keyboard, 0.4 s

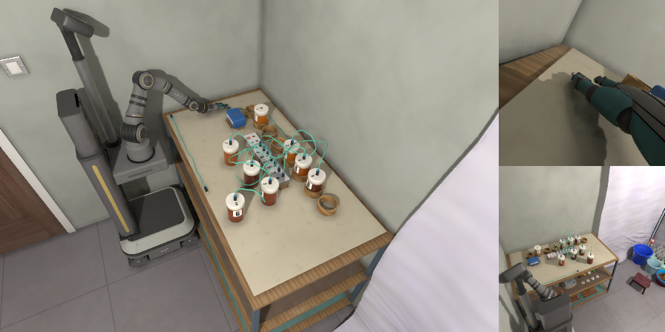R -200 1213 1588, 18 92 34, 94 -27 23, 41, tips 58 74 72, 29 123 78, 5 132 82. Base. Camera 1187, 0 73 68, 100 0 0

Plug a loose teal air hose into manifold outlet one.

> a12 r1 s5 x2
